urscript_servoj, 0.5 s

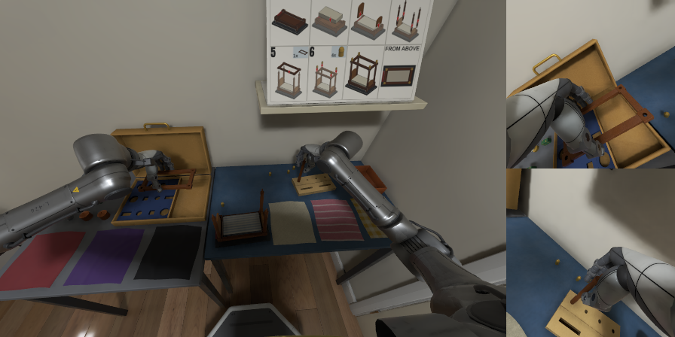R joints 25 39 -20 116 35 -79 29, 645 -255 115, 4 9 -99, 97 23 7, 22, tips 16 33 134, 25 70 135, 6 72 135, -11 44 71. L joints 30 66 -33 136 43 -80 66, 561 276 183, 0 -11 -99, -100 1 0, 82, tips 10 -1 133, 25 -98 135, 7 -99 135, -12 -99 131. Torso joints 713. Base. Head -4 45. Camera 136 -5 634, 70 -5 -71, -7 -100 0
servoj([0.4351, 0.6743, -0.3571, 2.0209, 0.6129, -1.3826, 0.5084]) # right
rq_move(202) # right
set_thumb([0.016, 0.033, 0.134]) # right
set_index([0.025, 0.070, 0.135]) # right
set_middle([0.006, 0.072, 0.135]) # right
set_ring([-0.011, 0.044, 0.071]) # right
servoj([0.5151, 1.1498, -0.5832, 2.3676, 0.7458, -1.3882, 1.1566]) # left
rq_move(54) # left
set_thumb([0.010, -0.001, 0.133]) # left
set_index([0.025, -0.098, 0.135]) # left
set_middle([0.007, -0.099, 0.135]) # left
set_ring([-0.012, -0.099, 0.131]) # left
set_torso([0.713])
set_base([0.000, 0.000, 0.0000])
set_head([-0.0688, 0.7849])

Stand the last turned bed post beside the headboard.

servoj([0.4353, 0.6728, -0.3590, 2.0239, 0.6108, -1.3849, 0.5107]) # right
rq_move(216) # right
set_thumb([0.016, 0.036, 0.134]) # right
set_index([0.025, 0.066, 0.135]) # right
set_middle([0.006, 0.066, 0.135]) # right
set_ring([-0.012, 0.044, 0.071]) # right
rq_move(91) # left
set_thumb([0.009, -0.013, 0.134]) # left
set_index([0.024, -0.091, 0.136]) # left
set_middle([0.006, -0.096, 0.135]) # left
set_ring([-0.012, -0.097, 0.131]) # left
set_base([0.000, 0.000, 0.0003])
